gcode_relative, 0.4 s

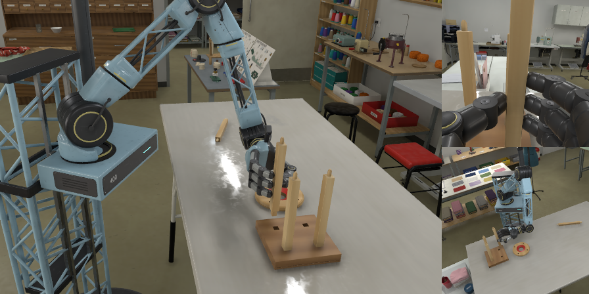R 623 40 1111, 45 -89 -6, -89 -46 1, 16, tips 0 -21 175, 30 19 178, 0 19 178, -30 19 178. Camera 777 -945 1683, -27 86 -43, 95 32 3

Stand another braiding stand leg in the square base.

G91 G1 X5.9 Y-9.8 Z-6.3 A-1.7 B-1.1 C0.5 S1.4
